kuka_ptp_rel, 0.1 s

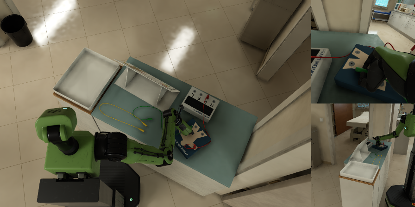R joints -4 39 79 -93 149, 316 -575 874, 23 -33 -91, -81 -58 0, 0, tips 17 35 106, 18 57 108, 6 43 68, -10 40 61. Torso joints 850. Base. Camera -209 -299 2526, 39 -3 -92, -1 -100 3

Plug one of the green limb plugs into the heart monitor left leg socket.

PTP_REL {A1 -0.43, A2 0.57, A3 1.67, A4 -1.42, A5 -0.01}
GRIP(0.5)
SET_thumb({thumb_x -0.1, thumb_y -2.5, thumb_z 1.3})
SET_index({index_x -1.0, index_y 3.3, index_z 2.0})
SET_middle({middle_x 0.0, middle_y 0.0, middle_z -0.9})
SET_ring({ring_x 0.0, ring_y 0.5, ring_z -1.6})
